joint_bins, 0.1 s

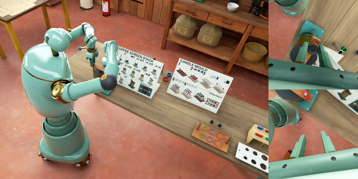R joints 135 31 -99 109 -95 108 -44, 426 -104 289, 0 0 -100, 100 -9 0, 40. L joints 101 33 -70 131 151 -132 -67, 345 109 217, 0 0 -100, 57 82 0, 28. Torso joints 258. Base. Camera 119 -1131 1290, 29 61 -74, 93 -37 7

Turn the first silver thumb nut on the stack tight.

128 128 128 128 128 128 128 92 128 128 128 129 128 128 86 0 128 128 128 128
